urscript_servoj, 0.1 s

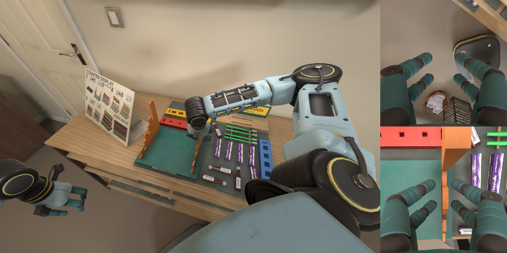R joints 103 66 -118 128 66 -84 -155, 414 -293 136, 20 -28 -94, -77 -64 3, 22, tips 18 -19 131, 19 19 131, -19 20 131, -19 -19 131. L joints 69 57 -81 114 76 -87 126, 425 220 107, -1 1 -100, -33 -94 -1, 31, tips 19 23 131, 19 -24 131, -19 -24 131, -19 24 131. Torso joints 703. Base. Head -33 48. Camera 119 -44 621, 56 -37 -74, -55 -83 0
servoj([1.7962, 1.1480, -2.0524, 2.2371, 1.1573, -1.4634, -2.7033]) # right
rq_move(206) # right
set_thumb([0.018, -0.019, 0.131]) # right
set_index([0.019, 0.019, 0.131]) # right
set_middle([-0.019, 0.020, 0.131]) # right
set_ring([-0.019, -0.019, 0.131]) # right
servoj([1.2061, 1.0024, -1.4157, 1.9819, 1.3308, -1.5214, 2.2068]) # left
rq_move(184) # left
set_thumb([0.019, 0.023, 0.131]) # left
set_index([0.019, -0.024, 0.131]) # left
set_middle([-0.019, -0.024, 0.131]) # left
set_ring([-0.019, 0.024, 0.131]) # left
set_torso([0.703])
set_base([0.000, 0.000, 0.0000])
set_head([-0.5834, 0.8366])

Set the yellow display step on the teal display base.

servoj([1.8435, 1.1518, -2.0069, 2.2779, 1.2262, -1.5294, -2.6985]) # right
rq_move(183) # left
set_middle([-0.019, -0.023, 0.131]) # left
set_base([0.000, 0.000, -0.0001])
